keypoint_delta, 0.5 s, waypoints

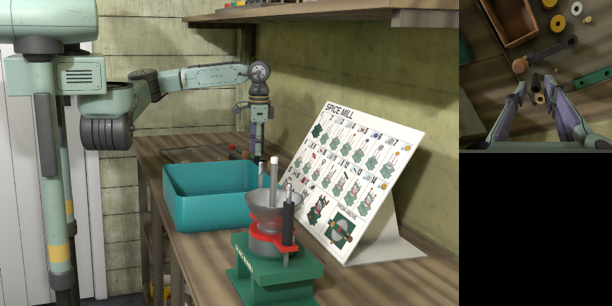R 95 366 1446, 0 100 0, -3 0 100, 32. Base. Camera 448, 0 25 97, 100 -1 0

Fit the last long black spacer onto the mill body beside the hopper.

R500499500499500525501500475 B499501500
